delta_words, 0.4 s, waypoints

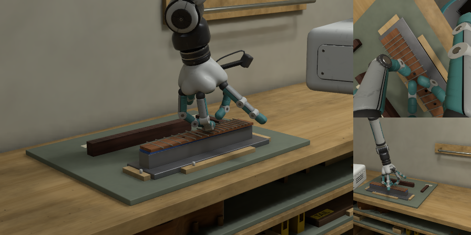R 72 337 1217, 23 95 20, -72 31 -62, 21, tips 0 -18 133, 110 -35 132, 10 16 134, -11 16 134, -113 -37 129. Base. Camera 415, -1 26 97, 100 2 0

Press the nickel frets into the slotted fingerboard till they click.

R right 8 down 21 away 5 tipaway 0 close 2t500500500i504499496m500498499r500500499l500500500 B500500500
